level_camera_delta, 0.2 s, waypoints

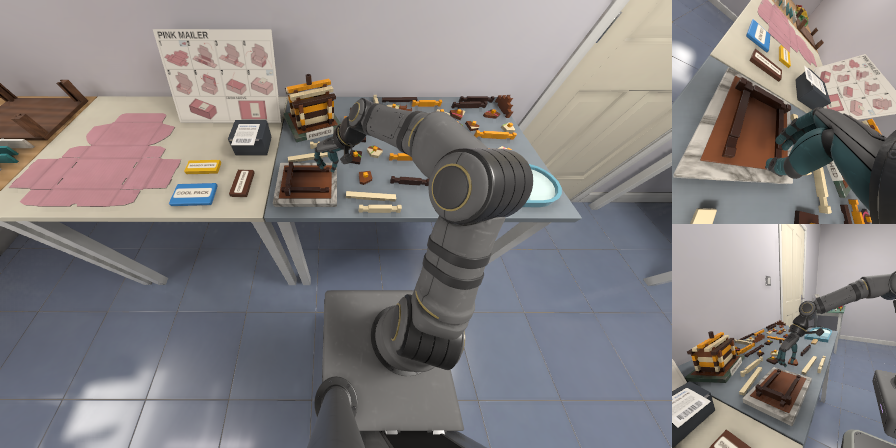R -26 490 511, 2 100 1, -88 2 48, 23, tips 13 22 105, 17 57 105, 4 57 105. Base. Head 0 58. Camera 574, 0 85 53, 100 0 0

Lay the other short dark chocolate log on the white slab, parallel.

R579499503500538501501t500500500m499499500 B501500500 E499498
